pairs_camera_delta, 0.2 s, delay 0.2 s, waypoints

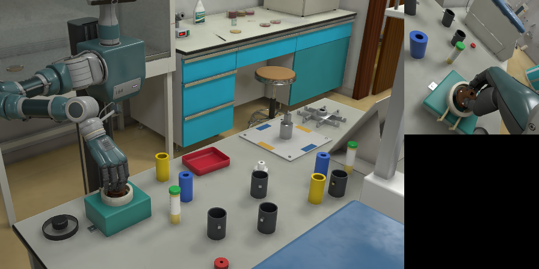R -239 132 1242, -2 89 46, 75 31 -58, 15, tips 16 32 124, 21 63 126, 4 62 126, -13 56 122, -28 58 109. Base. Camera 1656, 1 -89 -45

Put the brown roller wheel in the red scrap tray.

position x=+1 y=-12 z=-7 rotation rx=-0.3 ry=+0.2 rz=-0.4 grip=-15 thumb thumb_x=+4 thumb_y=+32 thumb_z=-15 index index_x=-2 index_y=-21 index_z=-9 middle middle_x=+1 middle_y=-11 middle_z=-5 ring ring_x=+0 ring_y=+0 ring_z=+0 little little_x=+0 little_y=+1 little_z=+0 | base forward=+0 left=+0 turn_left=+0.0
